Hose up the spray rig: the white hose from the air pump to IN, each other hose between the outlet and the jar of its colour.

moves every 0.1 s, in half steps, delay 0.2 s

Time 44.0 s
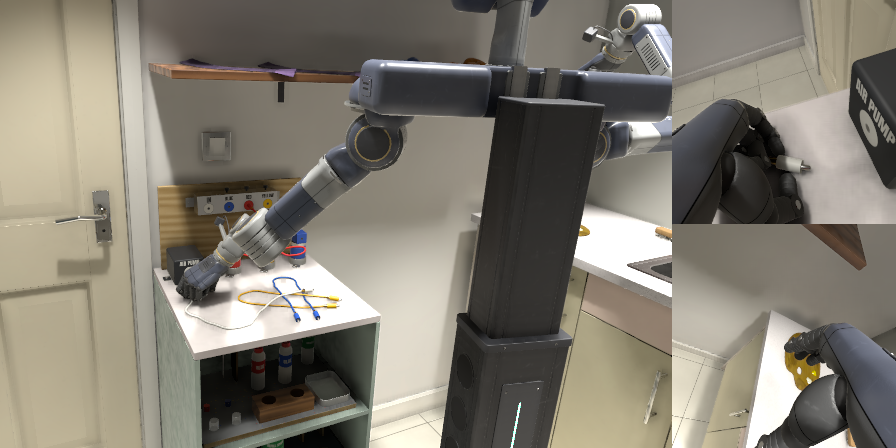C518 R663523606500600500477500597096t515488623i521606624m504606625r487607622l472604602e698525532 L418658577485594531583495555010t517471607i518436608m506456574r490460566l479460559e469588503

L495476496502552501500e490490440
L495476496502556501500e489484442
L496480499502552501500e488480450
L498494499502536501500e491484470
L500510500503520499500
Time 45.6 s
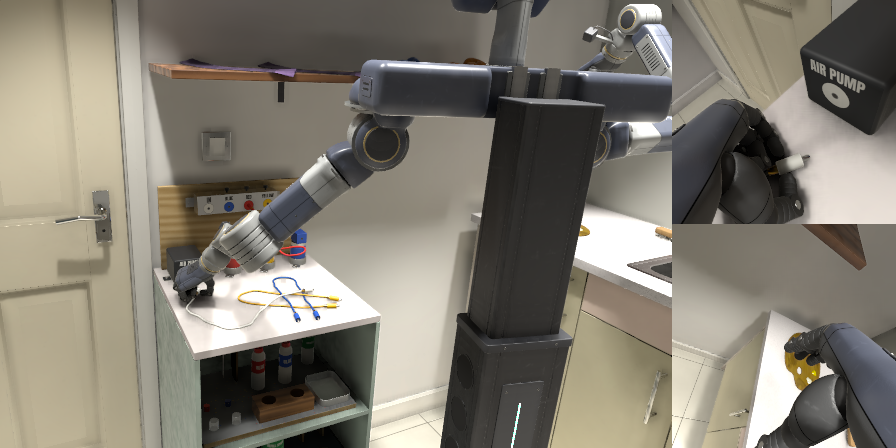C518 R663523606500600500477500597096t515488623i521606624m504606625r487607622l472604602e698525532 L418659577504593536600495503008t517470607i518437607m506456574r490460566l478461560e467585488

Lt500497500i501504500
L500498500i500505500
Lt500502499i500502499
Lt501497497i501505497m500500498r500499498l501499498
L501498498t501491495i502509494m500500497r500500497
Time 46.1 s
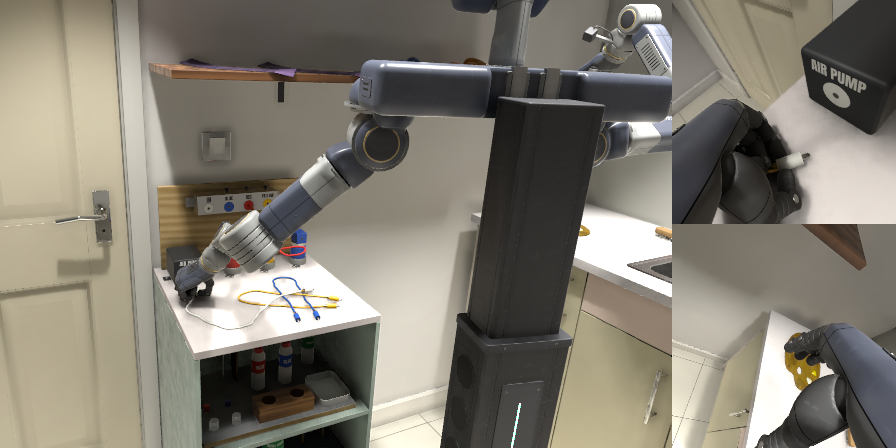C518 R663523606500600500477500597096t515488623i521606624m504606625r487607622l472604602e698525532 L418658577504593536600494504003t517467607i518441608m506456574r490460566l478461560e467585488

Lt501493497i501507497m500500497r500500497l501499497
Lt501496499i501505499m500500497r500500497
Lt500496499m500500497r500500497l500500498
L501498498i501505498m500500497r500500497l500500498
L501490498m500500497r500500497l500500498
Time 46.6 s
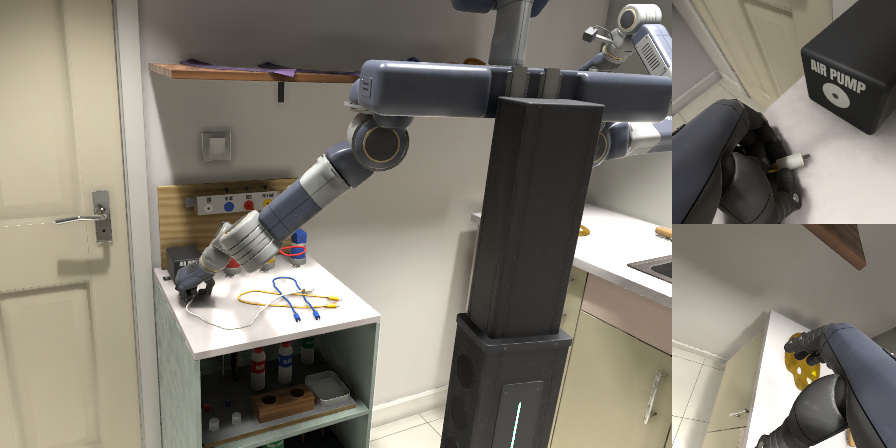C518 R663523606500600500477500597096t515488623i521606624m504606625r487607622l472604602e698525532 L418658577504593536600494504001t518466606i519443608m507456569r490460561l479460556e467585488

L501480498
L502464494502496501500m500500497r500499497l500499498
L503448490502492501500e495488484
L506440487501484496500e492486485
L509440486503476490500m500499498r500499499l500499498e492488493
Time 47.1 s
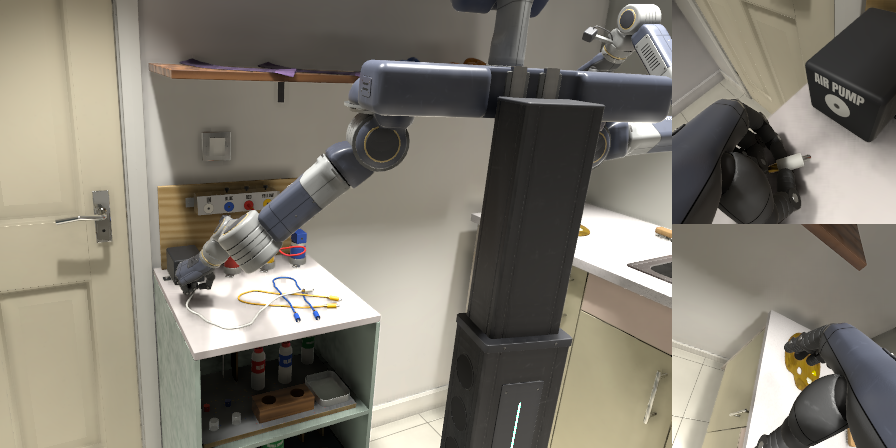C518 R663523606500600500477500597096t515488623i521606624m504606625r487607622l472604602e698525532 L418651576503593537600495506001t517466606i519443608m507456565r490459557l478459553e466584485

L507454490504468480500t501494497i501506496
L506470495504464474500t501493497i501507496r499499499
L501490504503466471500r499499499
L495506509503472471500t501495498i501505498r500499499
L493520515501480477500
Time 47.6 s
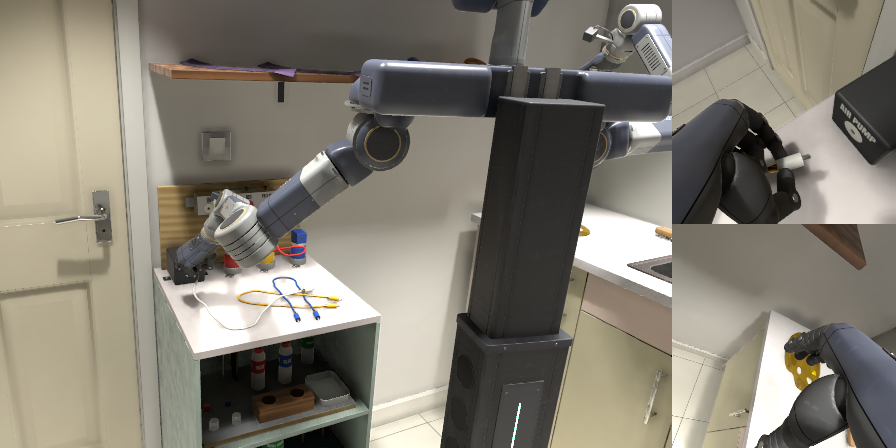C518 R663523606500600500477500597096t515488623i521606624m504606625r487607622l472604602e698525532 L420641575508591541591476534002t517466606i519443607m507455563r490458556l478458551e464582488

L490532518500488485500r500499500
L490536520
L490534520e496496532
L491526514
L494516506
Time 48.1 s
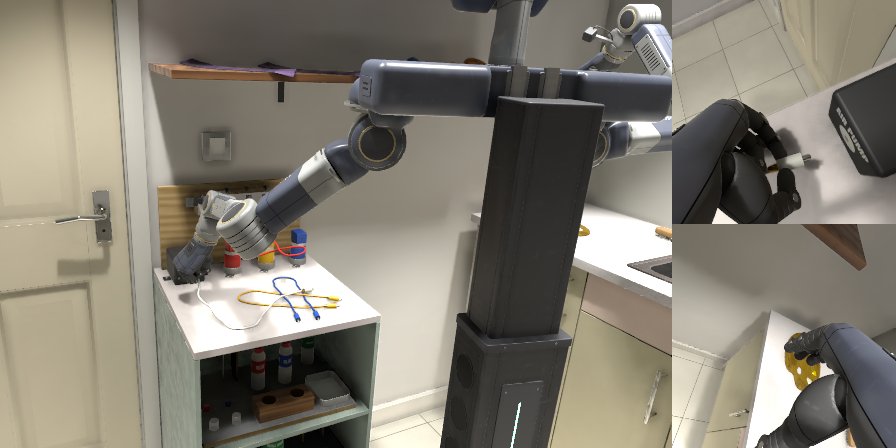C518 R663523606500600500477500597096t515488623i521606624m504606625r487607622l472604602e699525532 L417649580515589542583465543002t518466606i519443608m507455563r490457556l478458551e463582498

L497508501
L500502500
hold
hold
L496498507504494501500
L491498516507490504500t500493496i501507496
